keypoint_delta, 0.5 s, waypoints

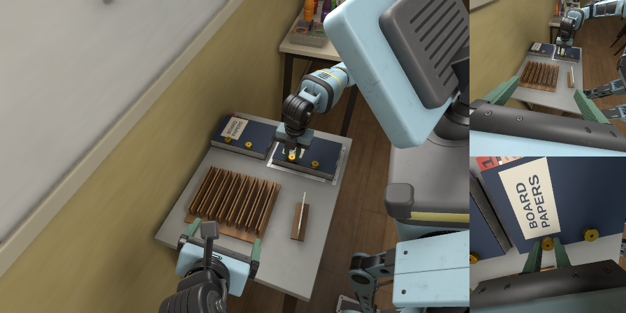R 143 848 736, -1 100 -2, 91 0 -41, 24. L -52 567 299, 14 54 83, 94 20 -29, 110. Base. Camera 900, -5 75 66, 100 6 0

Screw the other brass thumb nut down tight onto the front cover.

R499500500494500509508500493 L500500500 B500500500
